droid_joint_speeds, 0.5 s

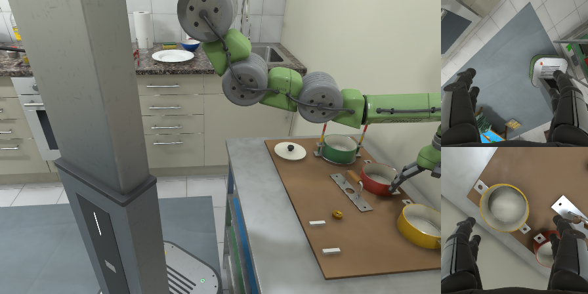R joints 66 32 37 30 140 115 -10, 312 -732 116, 0 -8 -100, 8 99 -8, 126, tips 19 -74 147, 18 74 147, -18 73 147, -18 -73 147. L joints 49 -29 91 55 72 -161 113, 324 477 196, 0 0 -100, 0 -100 0, 126, tips 18 74 147, 18 -74 147, -18 -74 147, -18 74 147. Torso joints 805. Base. Camera -460 -579 629, 70 44 -56, 55 -83 3

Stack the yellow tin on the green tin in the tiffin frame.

[0.13, 0.08, -0.11, -0.06, 0.09, -0.16, -0.05, 0.00, 0.000, 0.000, 0.000, 0.000, 0.000, 0.000, 0.000, 0.000, 0.000, 0.000, 0.000, 0.000, 0.00, 0.00, 0.00, 0.00, 0.00, 0.00, 0.00, 0.00, 0.000, 0.000, 0.000, 0.000, 0.000, 0.000, 0.000, 0.000, 0.000, 0.000, 0.000, 0.000, 0.000, 0.000, 0.000, 0.000]
